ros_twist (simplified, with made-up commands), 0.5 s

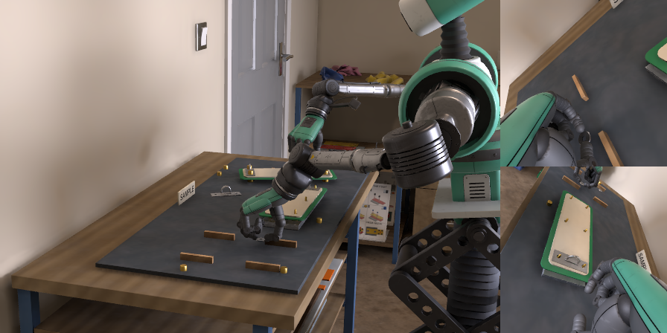R 415 -190 73, -1 -2 -100, 32 95 -3, 18, tips 17 24 106, 17 70 108, 6 43 74, -10 41 64, -22 40 58. L 416 271 23, 0 0 -100, -100 4 0, 6, tips 19 -31 107, 18 -61 108, 7 -43 71, -10 -40 63, -21 -39 57. Base. Camera -3 1742 600, 28 -92 -26, -96 -29 1

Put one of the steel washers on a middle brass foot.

right_twist: {linear: {x: 0.014, y: -0.181, z: 0.001}, angular: {x: 0.02, y: -0.01, z: -0.65}}
right_gripper: {position: 0.018}
right_thumb: {thumb_x: 0.000, thumb_y: 0.000, thumb_z: 0.000}
right_index: {index_x: 0.000, index_y: 0.000, index_z: 0.000}
right_middle: {middle_x: 0.000, middle_y: 0.000, middle_z: 0.000}
right_ring: {ring_x: 0.000, ring_y: -0.002, ring_z: 0.003}
right_little: {little_x: 0.001, little_y: 0.000, little_z: 0.002}
left_twist: {linear: {x: -0.021, y: -0.149, z: 0.067}, angular: {x: 0.00, y: 0.00, z: -0.61}}
left_gripper: {position: 0.000}
left_thumb: {thumb_x: -0.001, thumb_y: 0.003, thumb_z: 0.001}
left_index: {index_x: 0.000, index_y: 0.000, index_z: 0.000}
left_middle: {middle_x: 0.000, middle_y: 0.000, middle_z: -0.009}
left_ring: {ring_x: 0.000, ring_y: 0.000, ring_z: -0.009}
left_little: {little_x: -0.001, little_y: -0.001, little_z: -0.006}
cmd_vel: {linear: {x: 0.000, y: 0.000}, angular: {z: 0.000}}
